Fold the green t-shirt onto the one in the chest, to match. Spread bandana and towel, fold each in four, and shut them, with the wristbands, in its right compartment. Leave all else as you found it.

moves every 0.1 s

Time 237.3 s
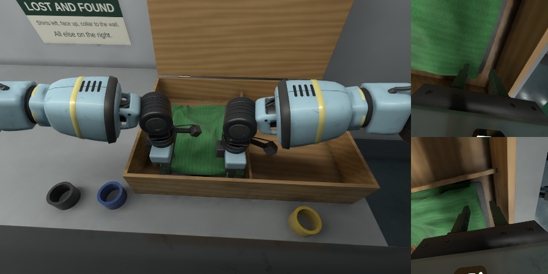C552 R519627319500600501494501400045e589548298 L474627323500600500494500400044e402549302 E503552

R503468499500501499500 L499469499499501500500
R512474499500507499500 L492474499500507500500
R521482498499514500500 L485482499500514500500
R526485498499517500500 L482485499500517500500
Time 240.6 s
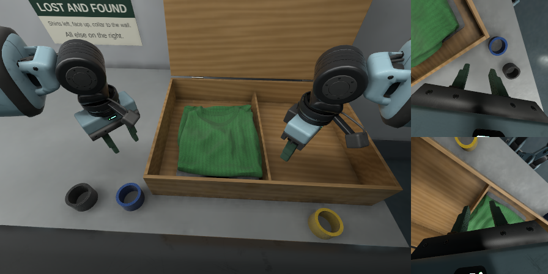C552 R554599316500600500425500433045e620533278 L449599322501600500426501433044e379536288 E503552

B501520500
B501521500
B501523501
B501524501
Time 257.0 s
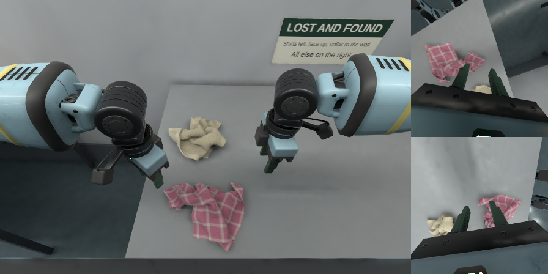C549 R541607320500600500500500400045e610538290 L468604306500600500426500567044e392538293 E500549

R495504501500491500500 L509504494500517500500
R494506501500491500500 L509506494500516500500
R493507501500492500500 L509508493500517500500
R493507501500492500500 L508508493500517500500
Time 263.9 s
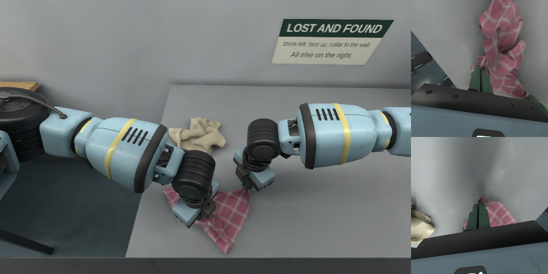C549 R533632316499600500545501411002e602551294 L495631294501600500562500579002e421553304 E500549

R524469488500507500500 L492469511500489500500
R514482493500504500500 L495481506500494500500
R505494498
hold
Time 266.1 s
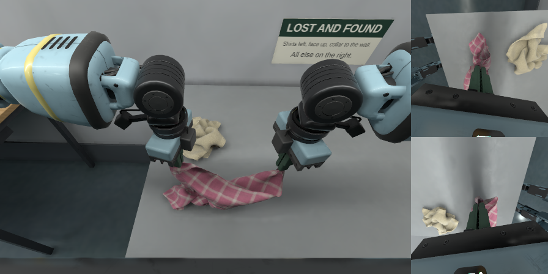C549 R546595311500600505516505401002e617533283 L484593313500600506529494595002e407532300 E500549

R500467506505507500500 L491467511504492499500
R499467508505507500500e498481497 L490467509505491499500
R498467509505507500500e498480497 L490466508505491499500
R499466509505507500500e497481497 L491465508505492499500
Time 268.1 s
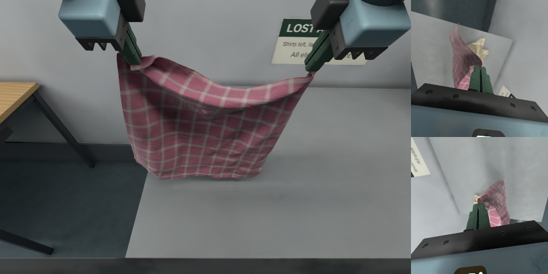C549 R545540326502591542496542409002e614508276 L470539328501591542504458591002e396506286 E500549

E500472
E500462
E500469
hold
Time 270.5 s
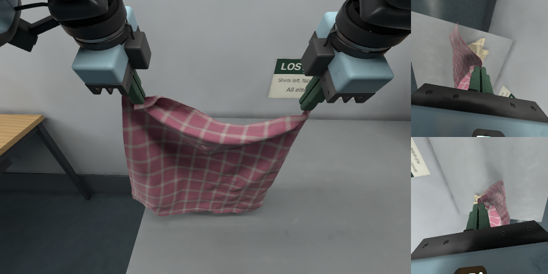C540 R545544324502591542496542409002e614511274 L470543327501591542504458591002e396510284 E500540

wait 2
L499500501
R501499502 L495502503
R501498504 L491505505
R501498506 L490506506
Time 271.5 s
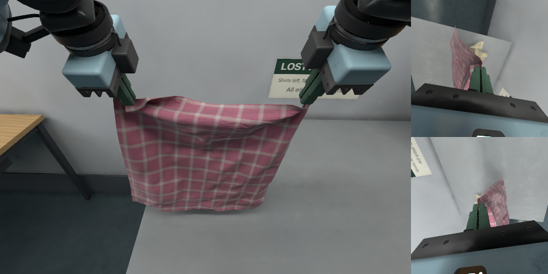C540 R546542327502591542496542409002e614511275 L464546330501591542504458591002e391513283 E500540

R501498505 L490504505
L494503504
hold
L500500500
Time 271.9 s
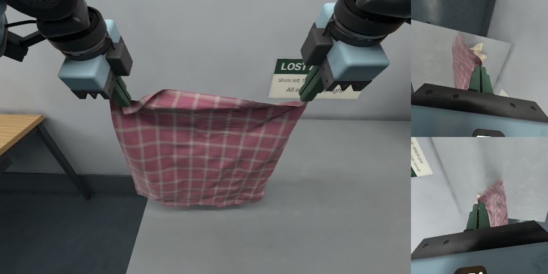C540 R547542328502591542496542409002e613512275 L461547332501591542504458591002e390515282 E500540

R501500500
hold
hold
hold
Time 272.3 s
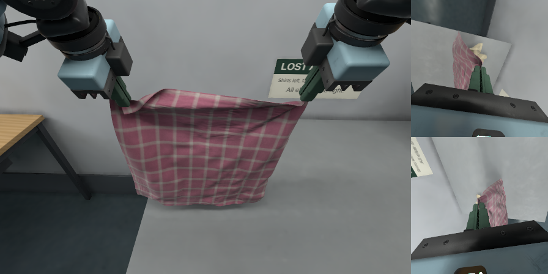C540 R547542329502591542496542410002e613512275 L461547332501591542504458591002e389515282 E500540

hold
B500497500
B500494500
B501490500
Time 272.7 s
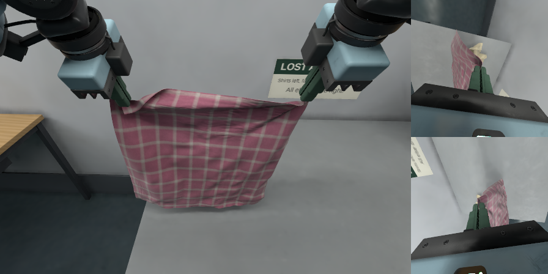C540 R547542329502591542496542410002e614512275 L461547332502591542504458591002e390515282 E500540

B501487499
B501484499
B501481499
B501478499
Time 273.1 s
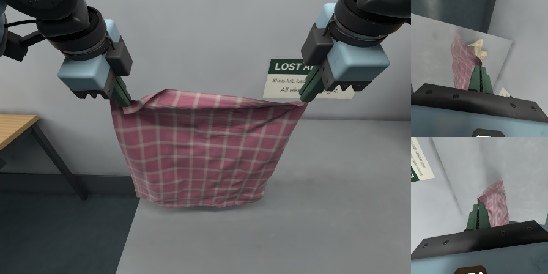C540 R547542329502591542496542409002e614512275 L461547332501591542504458591002e390515282 E500540

B501476499
B501474499
B502471499
B502468498
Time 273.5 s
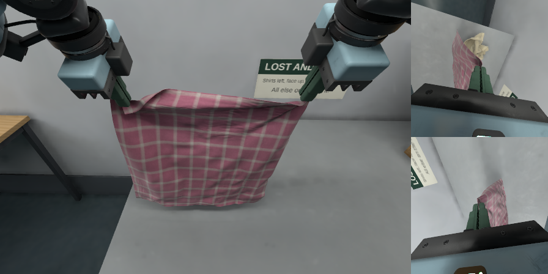C540 R547542329502591542496542410002e614512275 L461547332502591542504458591002e390515282 E500540

B502467498
B502465498
B502464499
B502463499
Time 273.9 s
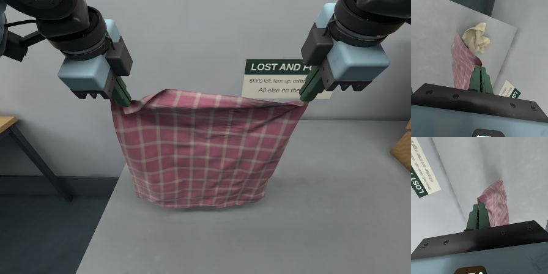C540 R547542329502591542496542410002e616512275 L461547332501591542504458591002e392515282 E500540

B502462498
B502461498
B502461498
B502462498
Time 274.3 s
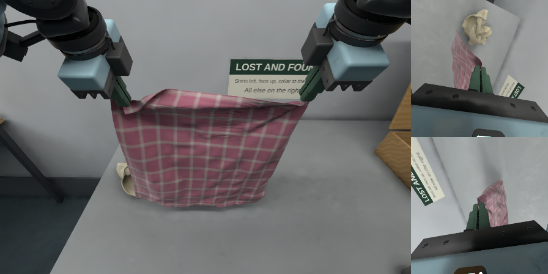C540 R547542329502591542496542410002e613512275 L461547332501591542504458591002e389515282 E500540

B502462498
B502462499
B502463499
B502465498
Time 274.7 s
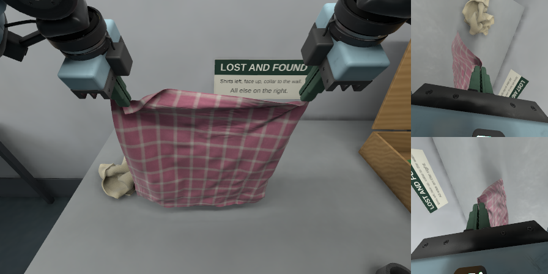C540 R547542329502591542496542410002e616512275 L461547332501591542504458591002e392515282 E500540

B502466498
B502468499
B502470499
B501472498
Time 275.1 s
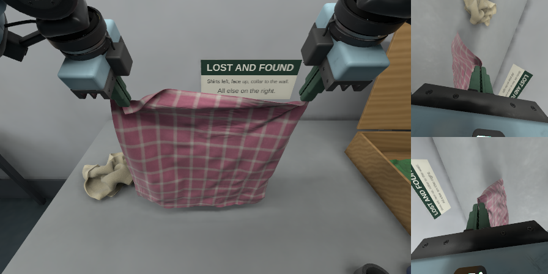C540 R547542329502591542496542410002e613512275 L461547332501591542504458591002e389515282 E500540

B501474499
B501477499
B501480499
B501482499
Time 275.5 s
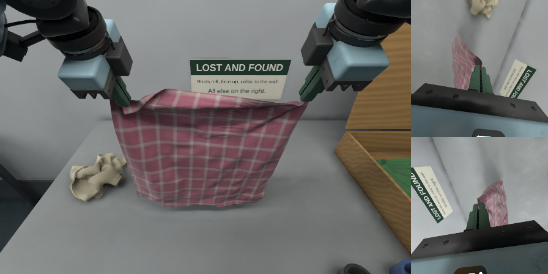C540 R547542329502591542496542410002e613512275 L461547332501591542504458591002e389515282 E500540

B501485500
B501489500
B501492499
B500495499
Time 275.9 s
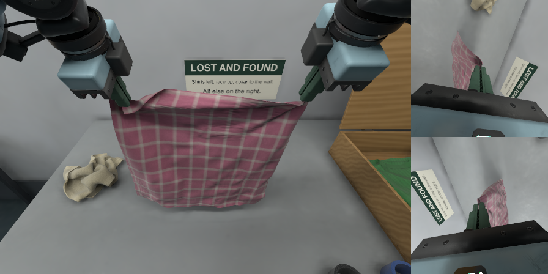C540 R547542329502591542496542410002e613512275 L461547332501591542504458591002e389515282 E500540

hold
hold
hold
hold
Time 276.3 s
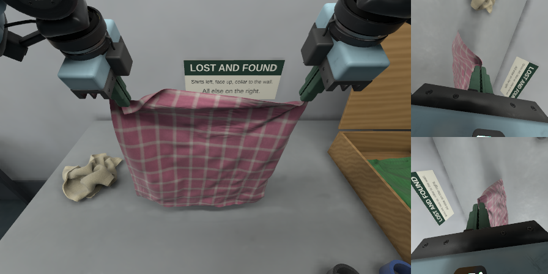C540 R547542329502591542496542410002e613512275 L461547332501591542504458591002e389515282 E500540

hold
hold
hold
hold
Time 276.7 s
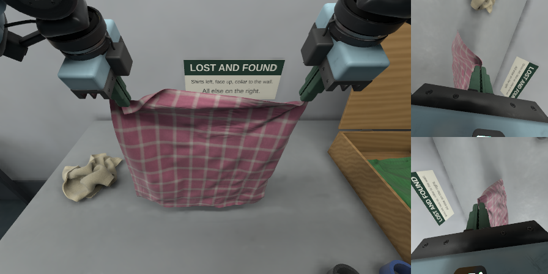C540 R547542329502591542496542410002e613512275 L461547332501591542504458591002e389515282 E500540

hold
hold
R499502510501500500500 L499502509501500500500
R497505521502499500500 L497505519502499500500
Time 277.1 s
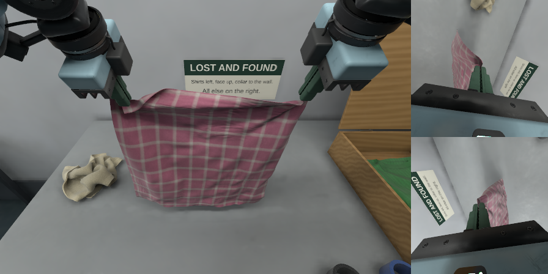C540 R547542330502590543496543410002e613512276 L461547333501590543504457590002e390515283 E500540

R496506526503499500500 L496507524503499500500
R497506525503499500500 L497506523503499500500
R497505523503499500500 L497505522503499500500
R497505523503500500500 L497505522504499500500
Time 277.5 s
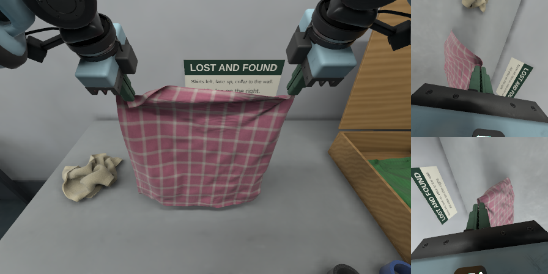C540 R545545341501589546498546411002e610514280 L460550343501589546502454589002e391518285 E500540

R497505524503500500500 L497506522
R496506525503499500500e492502507 L496506522503499500500
R497506525503499500500e492500506 L497505522504499500500e503502503
R497504524503499500500e492503507 L497505521503499500500e504501503
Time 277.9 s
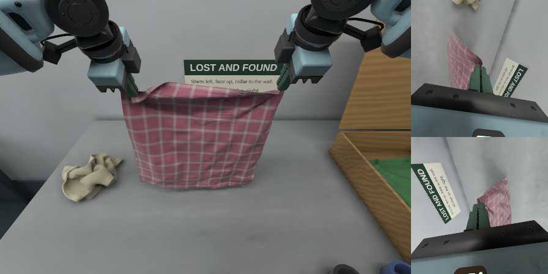C540 R544547352501587550499550413002e606515283 L458552353500587550501450587002e393520286 E500540

R497504523503499501500e492506508 L497504521503499500500
R496505522503499501500e493506507 L497505521503500500500
R498504514502500500500e495502504 L498505513502500500500
R499500505e497498501 L499500504
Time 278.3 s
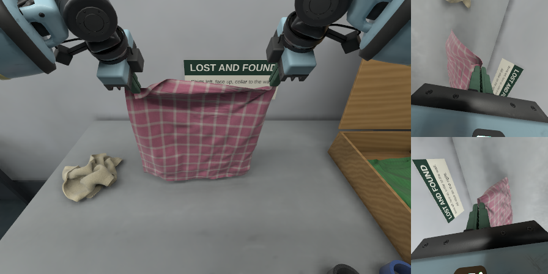C540 R543549360500585553499553415002e603517286 L457554361500585553501447585002e394521288 E500540

Re500500500
hold
hold
hold
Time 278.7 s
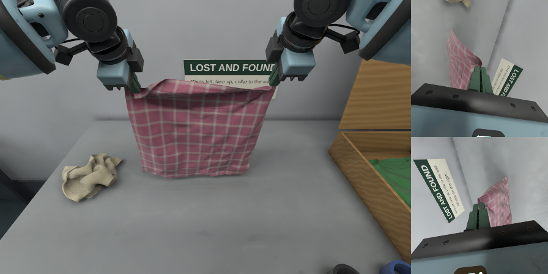C540 R543549361500585553499553415002e603517286 L457554361500585553501447585002e394521288 E500540

hold
hold
hold
hold
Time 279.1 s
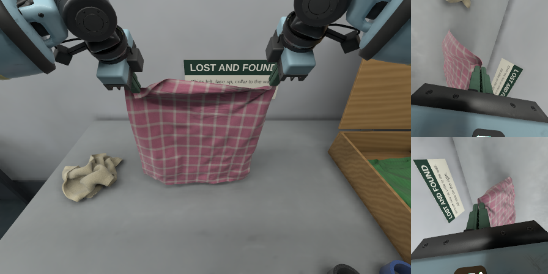C540 R543549360500585553499553415002e603517286 L457554361500585553501447585002e394521288 E500540

hold
hold
hold
hold
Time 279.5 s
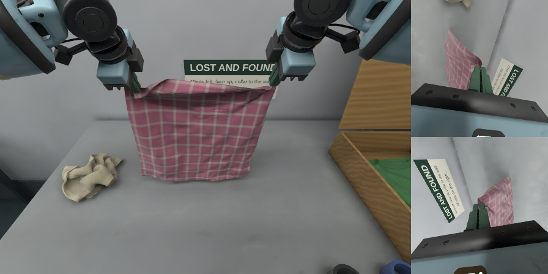C540 R543549360500585553499553415002e603517286 L457554361500585553501447585002e394521288 E500540

hold
hold
hold
hold
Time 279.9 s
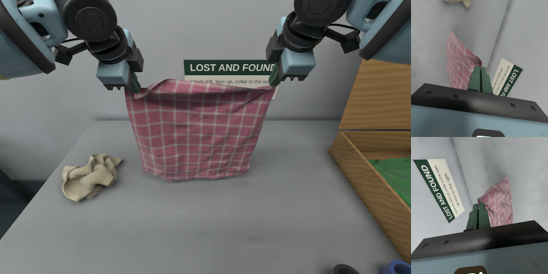C540 R543549360500585553499553415002e603517286 L457554361500585553501447585002e394521288 E500540

hold
hold
hold
hold
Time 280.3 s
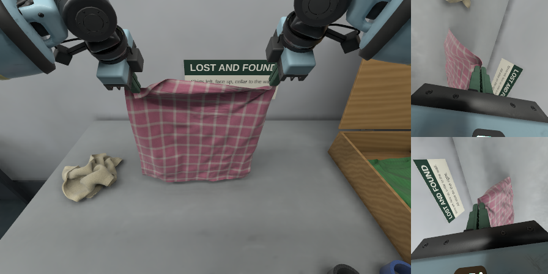C540 R543549360500585553499553415002e603517286 L457554361500585553501447585002e394521288 E500540

hold
hold
hold
hold
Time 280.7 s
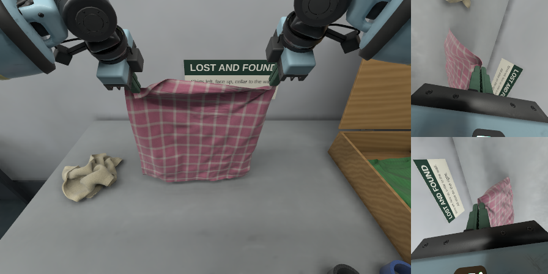C540 R543549360500585553499553415002e603517286 L457554361500585553501447585002e394521288 E500540

hold
hold
hold
hold
R500501507501500500500 L500502507
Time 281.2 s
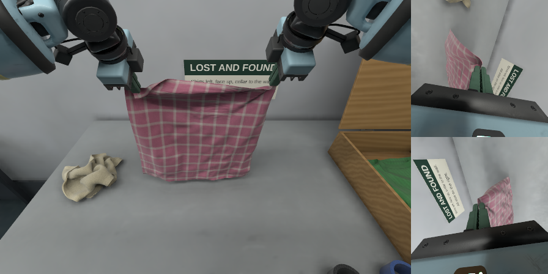C540 R543549360500585553499553415002e603517286 L457554361500585553501447585002e394521288 E500540

R500502514 L500504515501500500500
R500503518501499500500 L500505518
R500503518 L500504517501500500500
R500502517502500500500 L501503516502500500500
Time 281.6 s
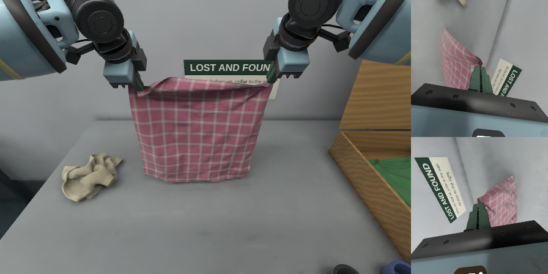C540 R543550366500584554500554416002e600519288 L457556367500584554501446584002e397523290 E500540

R500501516 L500504516
R500502516502500500500 L500504517502500500500
R499504516 L500505516
R500508508 L500509508
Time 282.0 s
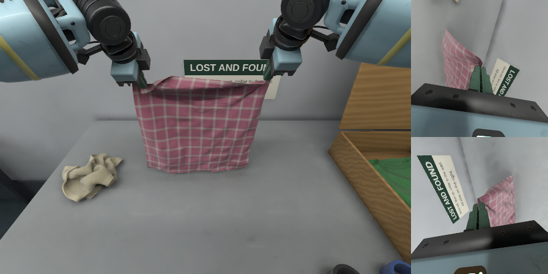C540 R543551374500583556500556417002e597520291 L458557374500583556501444583002e401525293 E500540

R500511500500500500500 L500514500500500500500
R500513496499500500500 L500516496499500500500
R500514495 L500516495e497502499
R500514495499500500500 L500517496499500500500e497503499
